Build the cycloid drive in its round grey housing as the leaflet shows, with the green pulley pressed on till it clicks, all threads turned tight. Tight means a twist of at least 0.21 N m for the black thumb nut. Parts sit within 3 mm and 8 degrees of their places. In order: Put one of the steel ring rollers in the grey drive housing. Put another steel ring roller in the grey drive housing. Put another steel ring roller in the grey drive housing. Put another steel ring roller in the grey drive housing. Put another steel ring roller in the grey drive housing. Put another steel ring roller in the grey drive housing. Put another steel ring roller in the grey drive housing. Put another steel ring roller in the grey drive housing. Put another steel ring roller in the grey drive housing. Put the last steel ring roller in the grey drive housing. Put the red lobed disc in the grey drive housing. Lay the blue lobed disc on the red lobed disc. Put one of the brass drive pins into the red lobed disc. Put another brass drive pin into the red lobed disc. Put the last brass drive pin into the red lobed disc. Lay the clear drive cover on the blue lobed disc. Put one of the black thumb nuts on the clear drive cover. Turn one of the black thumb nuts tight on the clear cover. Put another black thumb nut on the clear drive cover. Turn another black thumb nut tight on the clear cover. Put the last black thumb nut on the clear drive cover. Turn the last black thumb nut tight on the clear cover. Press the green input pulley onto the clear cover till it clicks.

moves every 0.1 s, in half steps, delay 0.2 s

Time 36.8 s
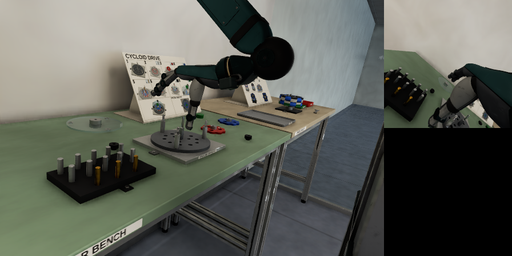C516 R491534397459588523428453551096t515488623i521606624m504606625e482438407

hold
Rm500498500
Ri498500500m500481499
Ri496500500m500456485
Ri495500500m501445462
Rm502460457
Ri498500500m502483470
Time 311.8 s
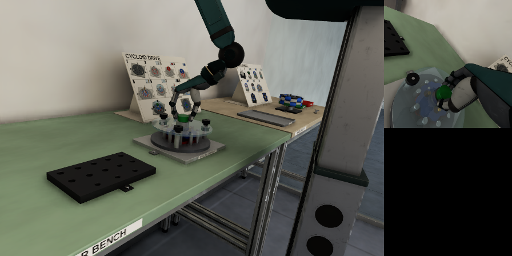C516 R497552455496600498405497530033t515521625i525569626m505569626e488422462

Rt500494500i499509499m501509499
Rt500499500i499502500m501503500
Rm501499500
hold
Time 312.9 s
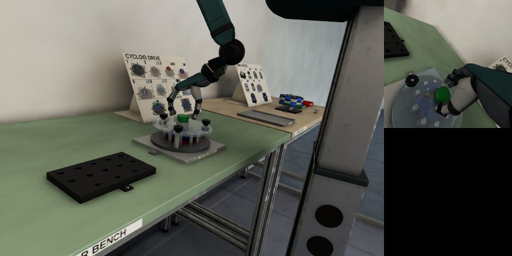C516 R497549455496600498405497530057t515511624i524583625m507583625e488418462

R500438500
R500464500
R500484500
hold
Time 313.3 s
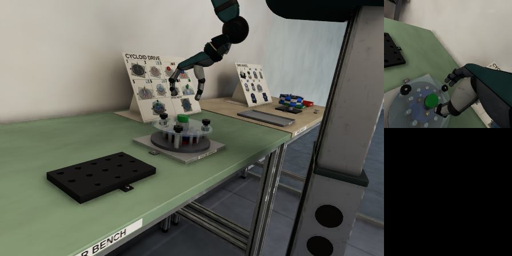C516 R497533455496600498405497530060t515509624i524584625m507584625e491401461

hold
hold
hold
hold
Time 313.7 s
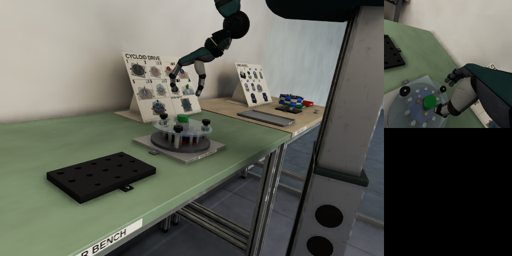C516 R497531455496600498405497530060t515509624i524584625m507584625e492399461

hold
hold
hold
hold
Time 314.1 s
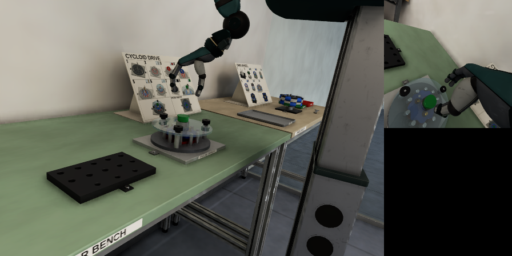C516 R497531455496600498405497530060t515509624i524584625m507584625e492399461

hold
hold
hold
hold
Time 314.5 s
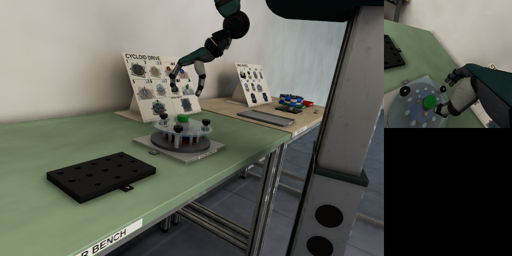C516 R497531455496600498405497530060t515509624i524584625m507584625e492399461

done
